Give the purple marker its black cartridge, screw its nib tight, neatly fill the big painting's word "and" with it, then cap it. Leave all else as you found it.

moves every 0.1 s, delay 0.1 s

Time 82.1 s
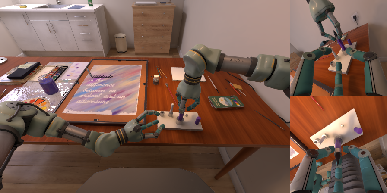C543 R544612352500600500555500416025t500480647i518511647m483510647e602549313 L515619339589500546546500411045t500530647i526485647m474485646e403581310 E500542

R500499499500427500500
R500499499500427500500
R500499499500427500500
R500498499500427500500
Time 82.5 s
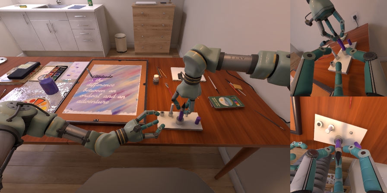C543 R544613352500600500598500480025t500480647i518511647m483510647e602545312 L515619339589500546546500411045t500530647i526485647m474485646e403581310 E500542

R500499499500427500500
R500498500500427500500
R500499499500427500500
R500498499500430500500t500505500i496497500m504497500
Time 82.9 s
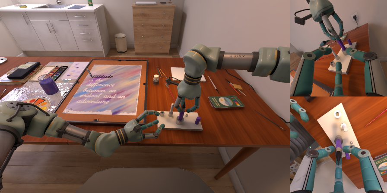C543 R544613352500600500583500556025t500480647i518511647m483510647e601542312 L515619339589500546546500411045t500530647i526485647m474485646e403581310 E500542

R500498499500447500500t500506500i495497500
R500499499500467500500t500506500i495497500m505497500
R500499499500484500500t500506500i495497500m505497500
Rt500504498i495496497m505497497
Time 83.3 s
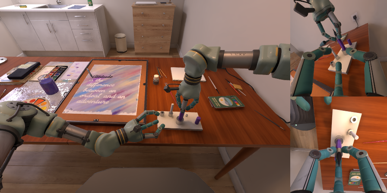C543 R544612352500600500540500591017t500485648i514509648m486508647e601539312 L515619339589500546546500411045t500530647i526485647m474485646e403581310 E500542

Rt500510494i487491491m513493492
Rt500516490i479487485m520489486
Rt500518490i478487485m522488486
Ri479487486
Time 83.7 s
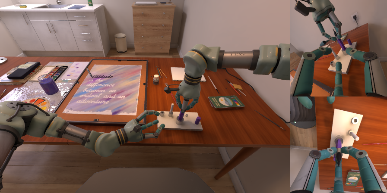C543 R544613352500600500537500593013t500486646i513508646m487507646e600539312 L515619339589500546546500411045t500530647i526485647m474485646e403581310 E500542

hold
R499498499
hold
hold
R499498499500523500500
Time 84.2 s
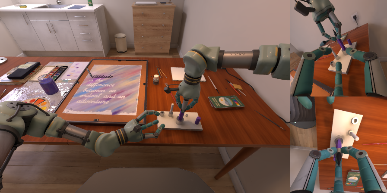C543 R544613352500600500537500593013t500486646i513508646m487507646e600539312 L515619339589500546546500411045t500530647i526485647m474485646e403581310 E500542

R500498499500546500500
R500498499500565500500e501512502
R500499499500572500500
R500499498500574500500
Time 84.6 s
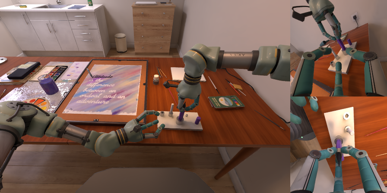C543 R544612352500600500574500567013t500486646i513508646m487507646e601540312 L515619339589500546546500411045t500530647i526485647m474485646e403581310 E500542

R500499498501575500500
R500499498500575500500
R500499498500575500500
R500499498500575500500
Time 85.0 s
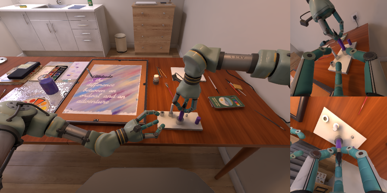C543 R544612352500600500600500492013t500486646i513508646m487507646e602544312 L515619339589500546546500411045t500530647i526485647m474485646e403581310 E500542

R500499499500575500500
R500499498500575500500
R500499499500575500500
R500499499500575500500
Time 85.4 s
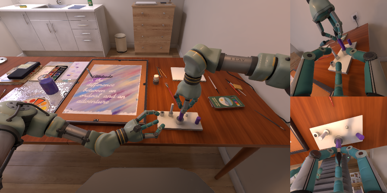C543 R544612352500600500555500416013t500486646i513508646m487507646e603549313 L515619339589500546546500411045t500530647i526485647m474485646e403581310 E500542

R500499498500574500500
R499499499500574499500
R499499498500575499500e497518503
R499499499500575500500
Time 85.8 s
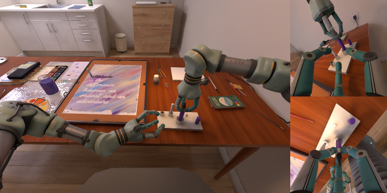C543 R544612352500600500477500403013t500486646i513508646m487507646e603553313 L515619339589500546546500411045t500530647i526485647m474485646e403581310 E500542

R499499499500575500500
R500499499500575500500
R500499499500575500500
R500499499500575500500
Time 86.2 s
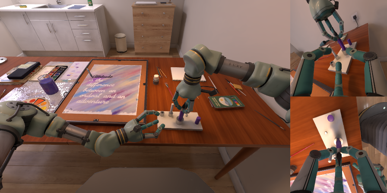C543 R544613352500600500419500441013t500486646i513508646m487507646e602558313 L515619339589500546546500411045t500530647i526485647m474485646e403581310 E500542

R499499499500575500500
R499499499500575500500
R499499499500575500500t500517491i478490486m519487487
R500499499500575500500i476491486m517485487
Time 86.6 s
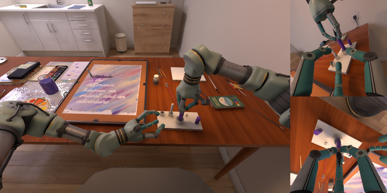C543 R544613352500600500402500519013t500486646i515505647m490509646e602563313 L515619339589500546546500411045t500530647i526485647m474485646e403581310 E500542

R500499498500571500500
R500498499500552500500i474495486m515483488
R499498499500530500500i474498486m514480487
R500499499500499500500i473500487m513478487
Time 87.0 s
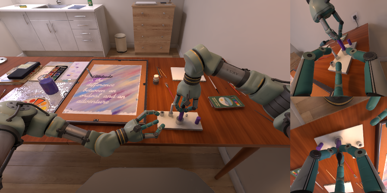C543 R544613352500600500437500578013t500487646i515501646m492513646e601568314 L515619339589500546546500411045t500530647i526485647m474485646e403581310 E500542

Ri475501488m513476487
hold
Rt501517491i477502489m514475486
hold
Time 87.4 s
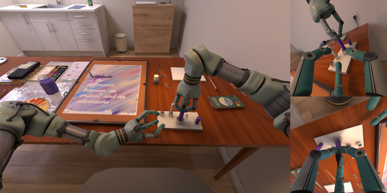C543 R544613352500600500433500574012t500487646i512503645m489512646e601568314 L515619339589500546546500411045t500530647i526485647m474485646e403581310 E500542

Rt501517491i477502489m514474485
R501499499500506500500
R501499500500515500500
R501499500500517500500t501517490i478501489m515473484
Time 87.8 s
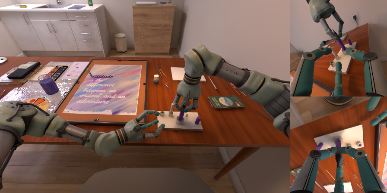C543 R544613352500600500434500576012t500486646i511505645m488511647e601568314 L515619339589500546546500411045t500530647i526485647m474485646e403581310 E500542

hold
hold
Rt501517490i478503489
hold
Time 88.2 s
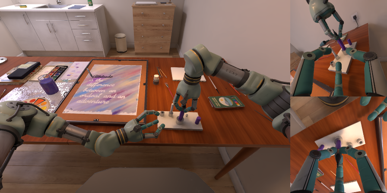C543 R544613352500600500444500583012t500486646i511504645m488511647e601569314 L515619339589500546546500411045t500530647i526485647m474485646e403581310 E500542

hold
R500499499500500500500
hold
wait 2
Rt501513493i485499493m514481488
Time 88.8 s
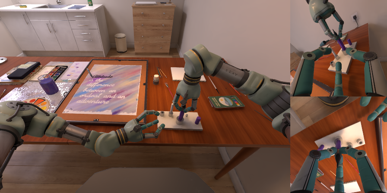C543 R544613352500600500444500583013t500486646i511504645m488512646e600569314 L515619339589500546546500411045t500530647i526485647m474485646e403581310 E500542

R502499500500502500500t500505498i494501498m505493497
Rt500499500i500501500m499500500
R502498500t500498500i501502500m497500500
Rt500497500i501503500m496500500
Rt500496500i502503500m496501500
Rt500492500i506507500m493502500
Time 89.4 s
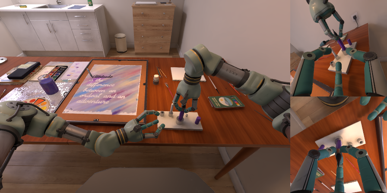C543 R544613352500600500445500583018t500483646i515505646m486513647e601569314 L515619339589500546546500411045t500530647i526485647m474485646e403581310 E500542

Ri507508500m494501500
Ri506506500m495499500
Ri502502501
Rt500499500
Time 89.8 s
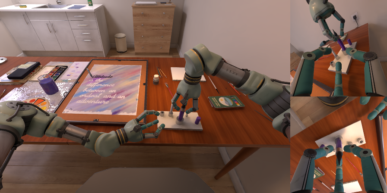C543 R544613353500600500445500584033t500476646i521513646m479514647e601569314 L515619339589500546546500411045t500530647i526485647m474485646e403581310 E500542

hold
R500497499
R500490499
R500481499 L501499499
R500470499 L506499502
